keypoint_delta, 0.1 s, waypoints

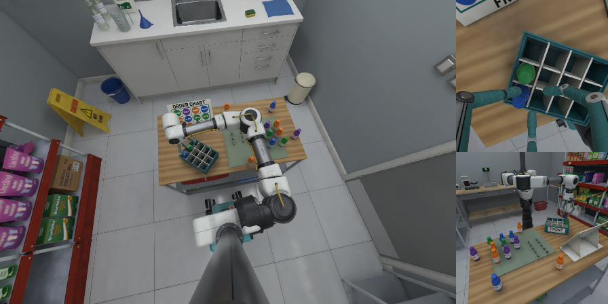R -262 907 381, 2 100 -3, 72 -3 -69, 41, tips 0 -26 199, 23 14 199, -24 14 199. Base. Camera 1854, 0 93 37, 100 0 0

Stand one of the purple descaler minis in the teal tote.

R567491522498501502505500495t500500499i500500500m500500500 B500499500
